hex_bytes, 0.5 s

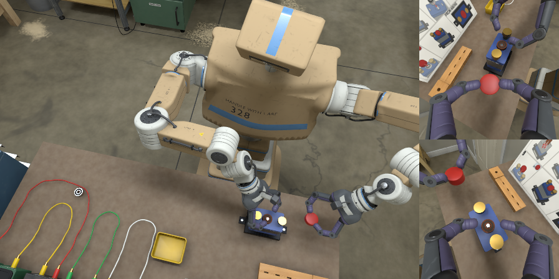R 194 856 168, 50 75 -43, -66 0 -75, 37, tips 0 -27 130, 0 26 131. L 309 842 162, -61 78 -16, -25 0 97, 30, tips 0 24 130, 0 -22 131. Base. Camera 1853, 1 89 45, 100 -1 0

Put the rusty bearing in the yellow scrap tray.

72B7E98E4800800800B65800800800800800800800800800800800800E24800800800800800800800800800
